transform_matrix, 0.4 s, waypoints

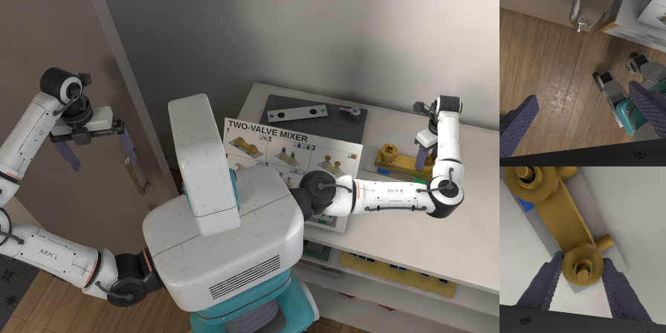R 146 -719 68, 0 0 -100, 9 -100 0, 54. L 330 190 444, 0 0 -100, -34 -94 0, 128. Base. Camera -458 91 1337, 55 -19 -81, -43 -90 -8
right matrix: 0.995 0.095 -0.003 0.146 0.095 -0.995 -0.001 -0.719 -0.003 0.000 -1.000 0.068; gripper: 0.054
left matrix: 0.941 -0.339 0.004 0.330 -0.339 -0.941 -0.004 0.190 0.005 0.002 -1.000 0.444; gripper: 0.128
base: 0.000 0.000 0.000

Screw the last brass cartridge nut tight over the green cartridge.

right matrix: 0.908 -0.419 -0.003 0.146 -0.419 -0.908 0.001 -0.717 -0.003 0.000 -1.000 0.068; gripper: 0.069
left matrix: 0.941 -0.339 0.004 0.331 -0.339 -0.941 -0.004 0.190 0.005 0.002 -1.000 0.444
base: 0.001 0.000 0.000
